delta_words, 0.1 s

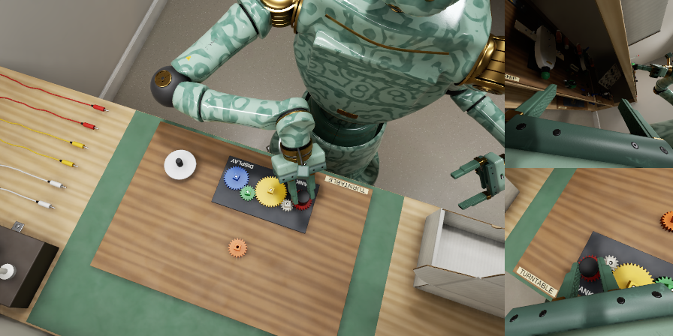R 129 884 274, 18 83 -53, -95 0 -32, 31. L 590 1030 336, -87 24 -42, -45 -74 50, 110. Base. Camera 1739, 1 93 36, 100 -1 0

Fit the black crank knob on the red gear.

R away 1 open 11 L right 0 B500500500
